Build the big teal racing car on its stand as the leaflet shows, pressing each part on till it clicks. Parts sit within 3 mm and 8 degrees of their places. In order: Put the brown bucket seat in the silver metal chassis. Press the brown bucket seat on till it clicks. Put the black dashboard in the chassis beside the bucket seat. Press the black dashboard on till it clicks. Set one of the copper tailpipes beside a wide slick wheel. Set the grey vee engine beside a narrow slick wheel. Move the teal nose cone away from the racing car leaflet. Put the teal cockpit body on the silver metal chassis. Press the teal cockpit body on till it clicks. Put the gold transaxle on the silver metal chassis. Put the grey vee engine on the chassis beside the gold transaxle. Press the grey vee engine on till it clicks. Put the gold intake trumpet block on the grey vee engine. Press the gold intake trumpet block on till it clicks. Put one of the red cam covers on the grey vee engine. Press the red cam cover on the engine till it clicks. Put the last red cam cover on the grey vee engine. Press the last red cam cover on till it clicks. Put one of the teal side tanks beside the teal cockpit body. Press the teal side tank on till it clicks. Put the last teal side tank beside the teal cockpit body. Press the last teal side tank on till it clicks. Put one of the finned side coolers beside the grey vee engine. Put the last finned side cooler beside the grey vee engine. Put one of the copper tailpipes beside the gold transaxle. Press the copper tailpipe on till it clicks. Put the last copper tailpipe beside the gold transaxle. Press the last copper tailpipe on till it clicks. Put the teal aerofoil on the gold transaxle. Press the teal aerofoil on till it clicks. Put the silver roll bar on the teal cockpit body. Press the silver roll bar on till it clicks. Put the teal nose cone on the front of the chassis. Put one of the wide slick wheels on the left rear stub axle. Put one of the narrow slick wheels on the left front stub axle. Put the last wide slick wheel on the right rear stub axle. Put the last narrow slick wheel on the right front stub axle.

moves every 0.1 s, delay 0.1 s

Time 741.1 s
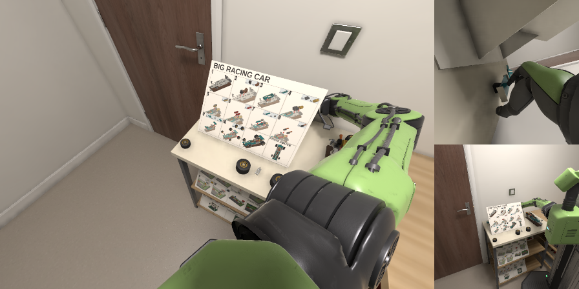C552 R581630399480577560404473501041t515509624i514586625m506543574r490540566e596566311 E462552

R509500495496500499500i502496500
R509501495497500499500
R509501495497499498500
R509501495496499498500i502495500
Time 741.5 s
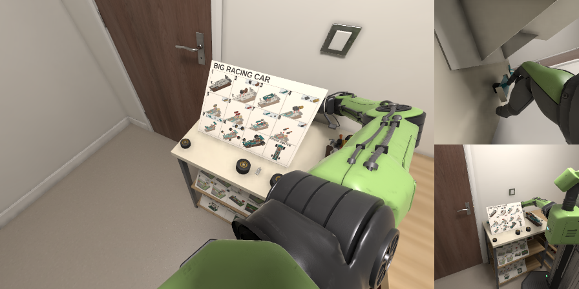C552 R585629396481580557403475502041t515509624i515586625m506543574r490540566e596564312 E462552

R509501495i502494500
R509501495497500499500
R509501494497500498500i502494500
R508501494496500498500i502493500
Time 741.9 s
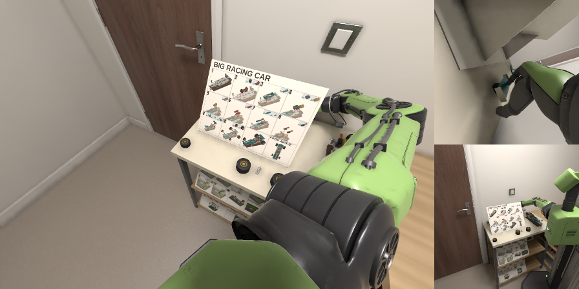C552 R589628394481583553403476502041t515509624i515586625m506543574r490540566e596563312 E462552

R509501495496501498500
R509499495497500498500
R508498494497500498500i500499501
R508498495497500498500i499504500
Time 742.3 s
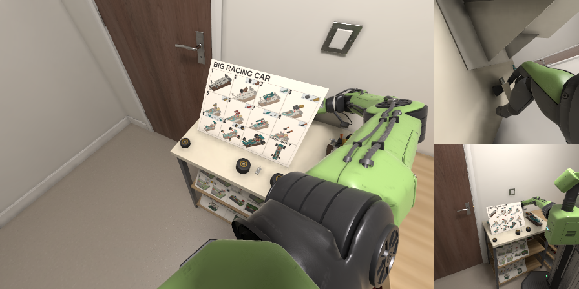C552 R592628392483586549402478504038t515509624i517579625m506543574r490540566e596562312 E462552

R508499495497500498500i498505500
R508500494498500498500i498504500
R508499494498500498500i499503500
R508499494497501498500i500501500
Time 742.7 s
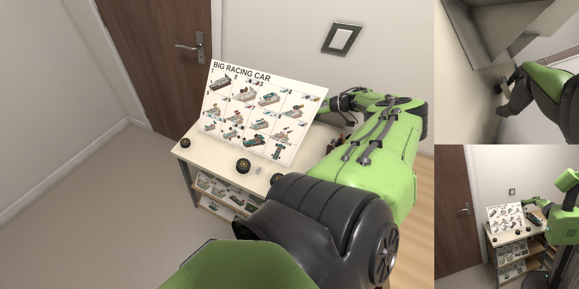C552 R596628389485588546402481504040t515509624i514585625m506543574r490540566e596561312 E462552

R506499495
hold
Ri501498500
hold
